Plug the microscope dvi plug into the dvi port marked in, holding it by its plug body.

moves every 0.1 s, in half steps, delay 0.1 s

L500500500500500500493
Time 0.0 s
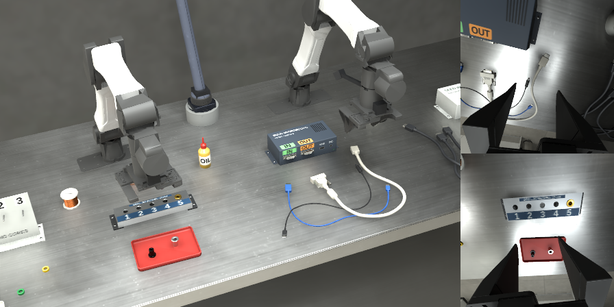C535 R436740550499600504592499540075 L571742610499600502591501541075

L492498494498500499500
L479494481494500495494
L463500466492498494500
L447506448492498494500
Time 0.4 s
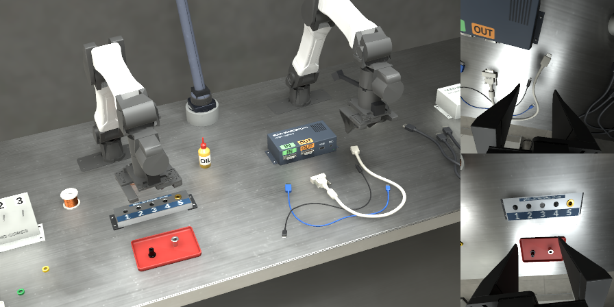C535 R436740550499600504592499540075 L568742608500600501591500541062

L434512441492498494500
L428518436492498494500
L426526432491496493500
L425532431491496493500
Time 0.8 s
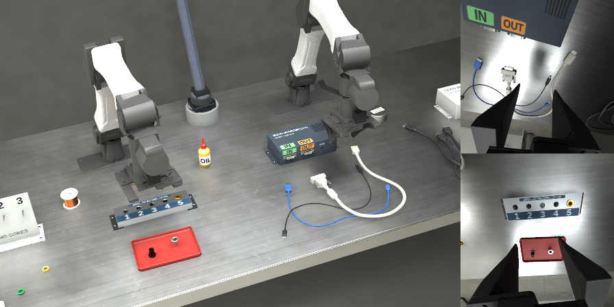C535 R436740550499600504592499540075 L556744598503600496591499542062

L432540441492498494500
L440548453492498494500
L457550467494498495500
L473550479496498495500
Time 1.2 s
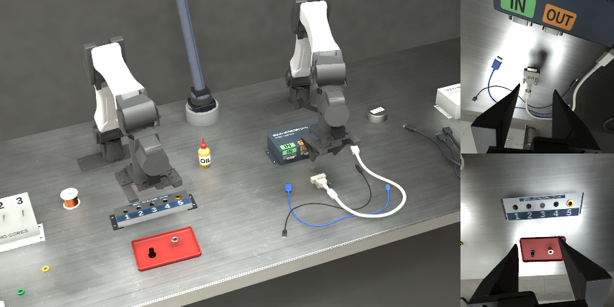C535 R436740550499600504592499540075 L544750589507599490590499543062

L485544493500498497500
L493534499
hold
L499516502502500497500
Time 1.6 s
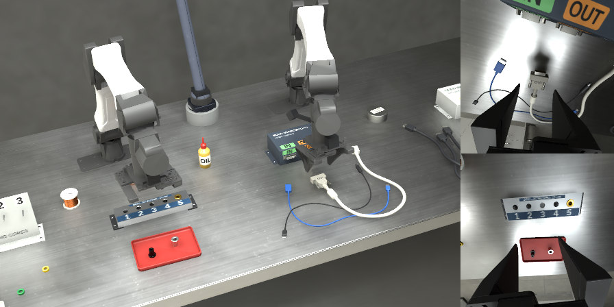C535 R436740550499600504592499540075 L542755587508599487590499544062

hold
hold
hold
L503524502503500500500
L509538505
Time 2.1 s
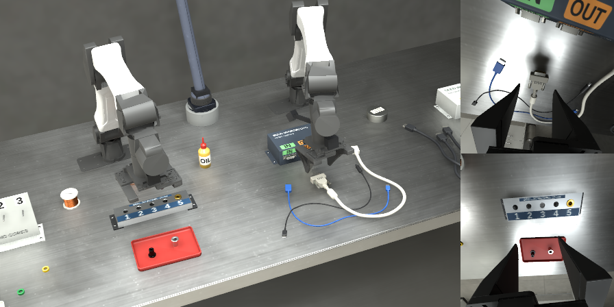C535 R436740550499600504592499540075 L542756587508599487590498544062

L508550503
L508554503503502500500
L508550503
L506542505
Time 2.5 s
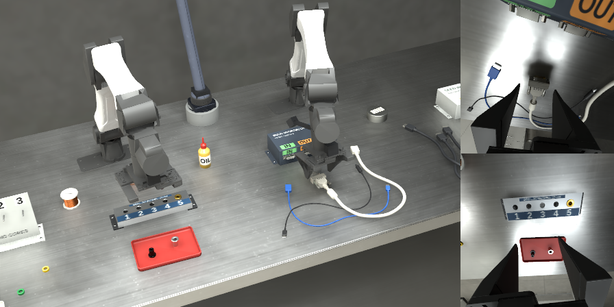C535 R436740550499600504592499540075 L542762586508599487590498543062

L505530504
L505522504
hold
L505516506
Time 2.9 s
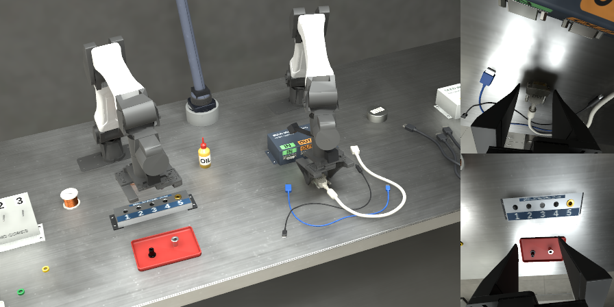C535 R436740550499600504592499540075 L543766586508599487590498543062

hold
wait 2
L504514505503500500460
L504514505503500500460
L505514506504500501460
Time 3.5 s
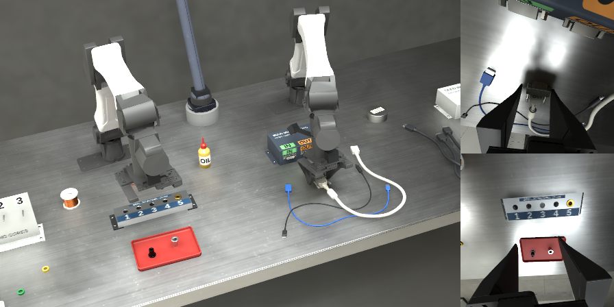C535 R436740550499600504592499540075 L542766586508599486590499543043

L505514509506500499490
L502502507503502500490
L492480504500502500490
L480468512500502500500
L469464527500504500500
L454462533499506502500
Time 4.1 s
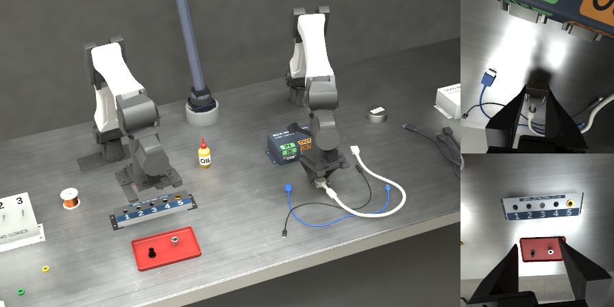C535 R436740550499600504592499540075 L541765587507599488590499543039

L445468538
L445476538497504500500
L455486538499504502500
L467492533499504502500
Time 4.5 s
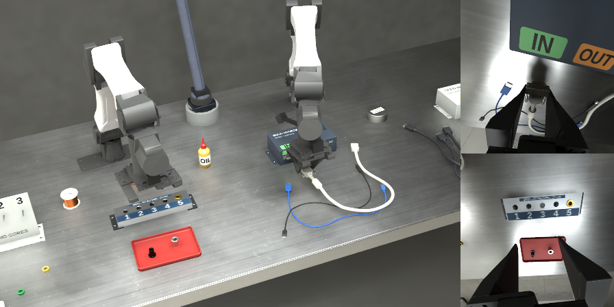C535 R436740550499600504592499540075 L532761593506599488592499540039

L479494524497502500500
L485492516
L490490510
L492490504
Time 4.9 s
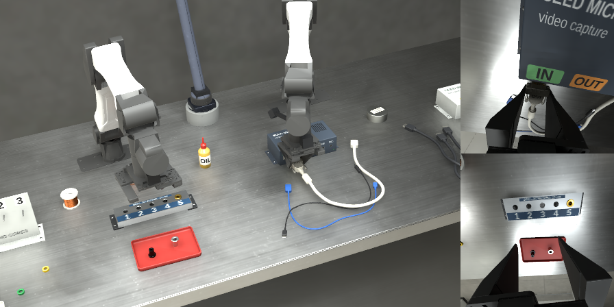C535 R436740550499600504592499540075 L528761599506599489593499537039

hold
hold
hold
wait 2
L499492502494502498500
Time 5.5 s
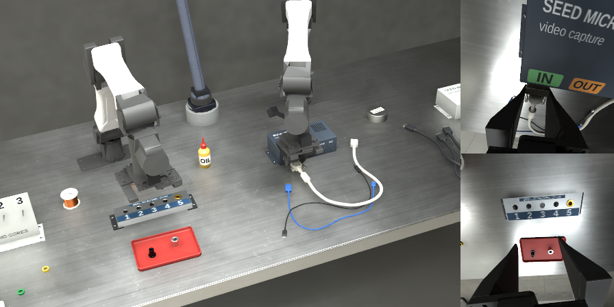C535 R436740550499600504592499540075 L527761600506599489593499537039

L501494506492504497500
L499494507492504497500
L498494506494504498500
hold
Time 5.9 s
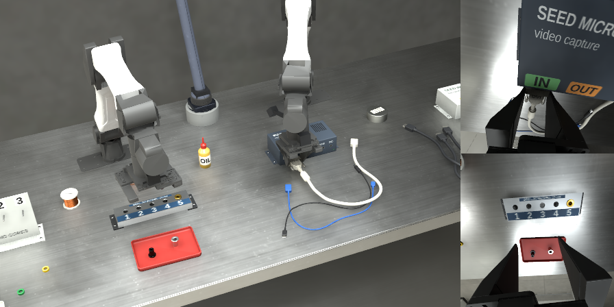C535 R436740550499600504592499540075 L528761601507599487593499536039

hold
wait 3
L501494506500502497500
L500494510500500497500
L500494513501500498500
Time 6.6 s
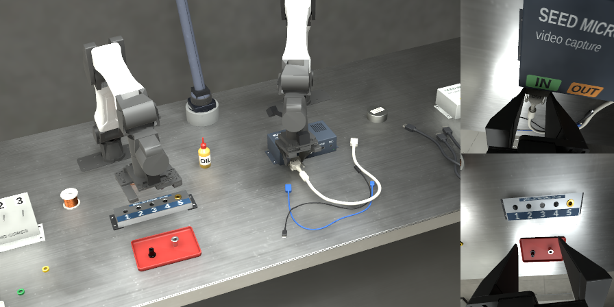C535 R436740550499600504592499540075 L527761601506599486593499536039

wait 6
L496494528508500499500
L492496547516502502500
L487496576529502505500
L483496606541504506500
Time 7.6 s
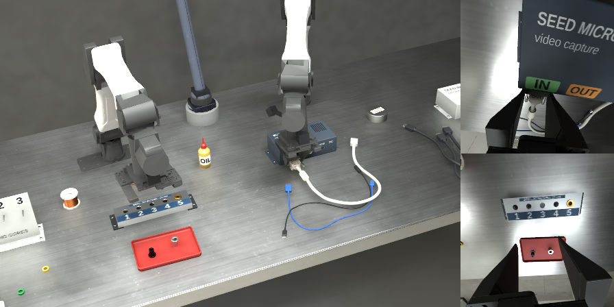C535 R436740550499600504592499540075 L527761602506599487593498536039

L477494637555504507500
L474490667568504510500
L469482699581504513500
L463474730597504515500
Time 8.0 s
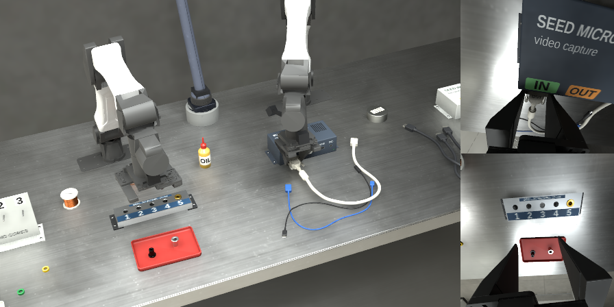C535 R436740550499600504592499540075 L527761603506599488594498535039

L459464757610502518500
L453452785625502519500
L450436811638500521500
L445422830650500523500
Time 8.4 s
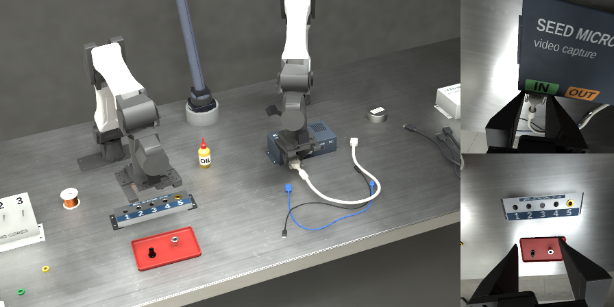C535 R436740550499600504592499540075 L527762605507599490594497535039

L448420827650500523500
L447420821647500523500
L451434797634500521500
L455450769619502519500
L459462737603502517500
L463474707587502515500
L471484677574502512500
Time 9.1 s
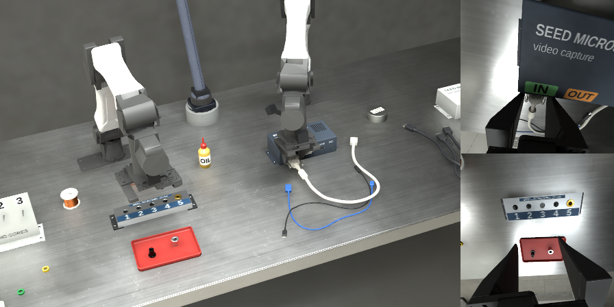C535 R436740550499600504592499540075 L527761605506599489594498535039

L475492646559504508500
L482496610545502507500
L487498576530502503500
L495496539514500501500
L502492504500500497500
L509486469484498495500
L514480450475496493500
L509486472485498496500
L503492500497500498500
L501492506500500497500
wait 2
L505492504498500499521
hold
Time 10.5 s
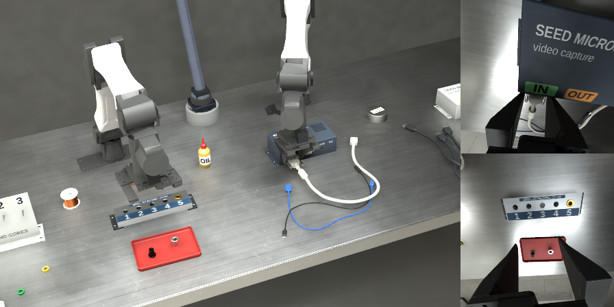C535 R436740550499600504592499540075 L527761603507599486593499536039

hold
hold
L502492504
L502482504
L504464501500500497515
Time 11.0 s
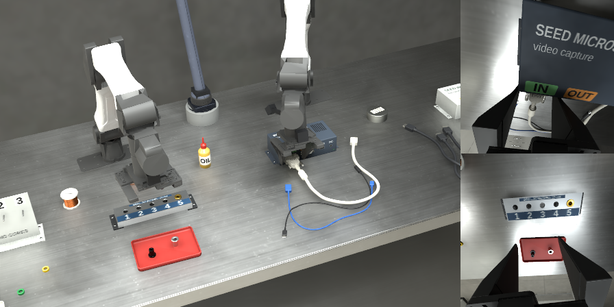C535 R436740550499600504592499540075 L527761603507599486593499536060

L507438488
L508416473
L507406465
L511412466
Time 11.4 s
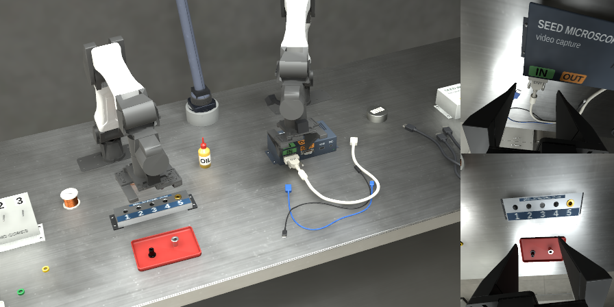C535 R436740550499600504592499540075 L527751601507599486593498536075

L515436471
L515464481
L509486492
L505496496
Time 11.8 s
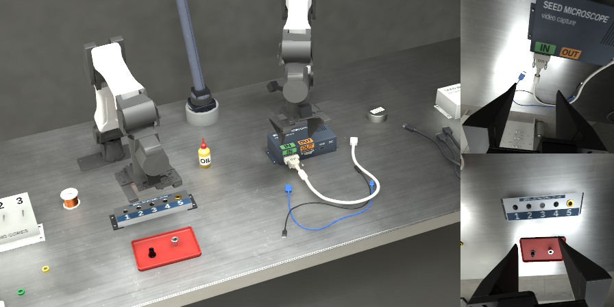C535 R436740550499600504592499540075 L529739597507599485593499536075

hold
hold
hold
hold
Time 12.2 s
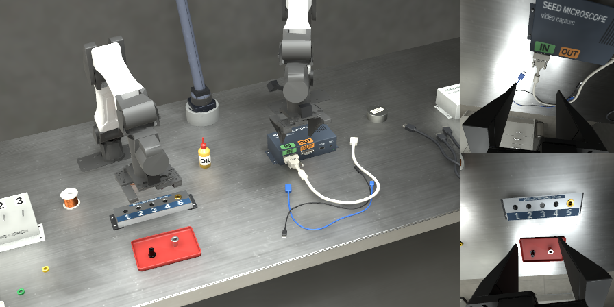C535 R436740550499600504592499540075 L529739597507599485593498536075

hold
hold
hold
hold
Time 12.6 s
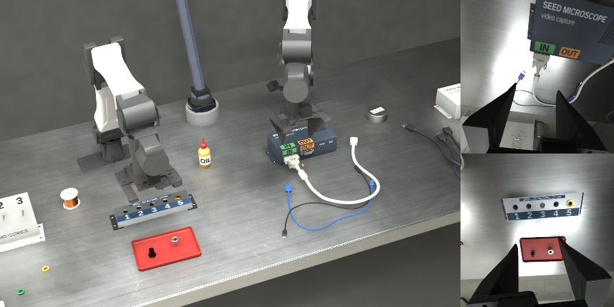C535 R436740550499600504592499540075 L529739597507599485593498536075

done
